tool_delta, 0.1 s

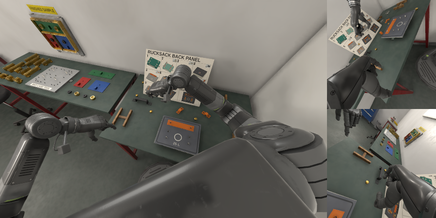R -36 471 392, -2 100 7, -92 -4 39, 27, tips 16 17 107, 16 76 107, 6 44 74, -10 40 66, -21 40 60. L -285 506 208, 0 100 0, -79 0 -62, 55, tips 15 1 125, 15 -94 126, 6 -44 74, -10 -40 66, -21 -39 59. Base. Head -23 55. Camera 1464, 0 82 57, 100 0 0

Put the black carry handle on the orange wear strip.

R492526504502500529501t500499500i500500500m500500501r500500499l500500500 L500500500500500500499t500500500i500500500m500500500r500500499l500500499 B500500500
